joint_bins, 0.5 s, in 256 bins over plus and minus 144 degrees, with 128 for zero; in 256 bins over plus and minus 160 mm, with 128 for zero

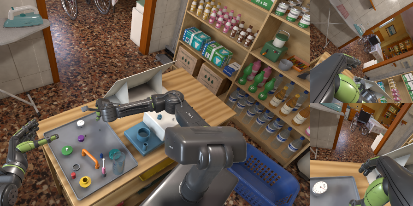R joints 80 29 -92 87 29 -84 113, 638 -172 133, 33 3 -94, 70 -68 22, 66, tips 15 6 124, 24 87 126, 6 87 125, -10 41 66, -21 39 59. L joints 43 58 -16 117 93 -47 92, 483 163 432, 7 -100 0, -97 -7 25, 96, tips 15 12 123, 21 -106 124, 4 -106 125, -13 -107 122, -28 -104 102. Torso joints 474. Base. Camera -7 330 1060, 38 -60 -71, -75 -65 15

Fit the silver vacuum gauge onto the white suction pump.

127 115 131 103 140 140 107 175 128 128 128 128 128 128 128 128 128 128 128 128 128 128 128 128 128 128 128 128 128 128 255 128 128 128 128 128 128 128 128 128 128 128 128 128 128 128 128 128 128 128
